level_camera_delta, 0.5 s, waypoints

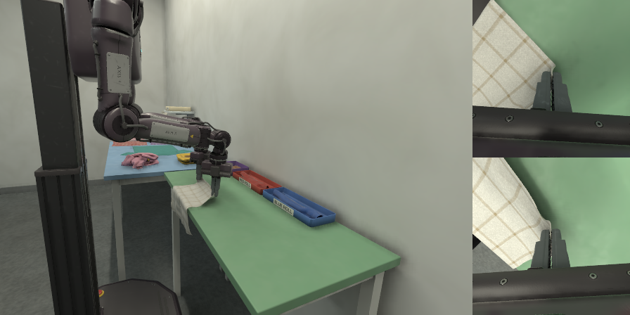R -71 328 879, -7 100 -2, 99 7 -13, 2. L -160 327 1079, -6 100 -3, 38 5 92, 2. Base. Camera 365, 1 21 98, 100 -3 0

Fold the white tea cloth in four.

R501500500500500500499 L501501501500500500498 B500500500
